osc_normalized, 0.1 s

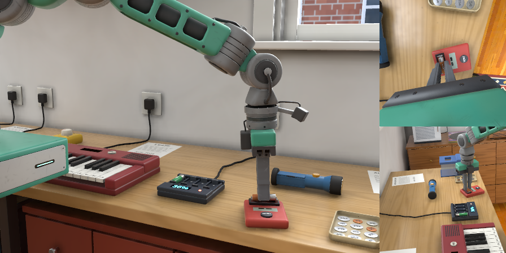R 570 360 45, 6 2 -100, 33 -94 0, 13. Camera 791 -468 355, -43 88 -19, 90 43 1

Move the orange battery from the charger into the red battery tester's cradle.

[0.002, 0.000, -0.011, -0.011, 0.026, 0.000, 0.99]
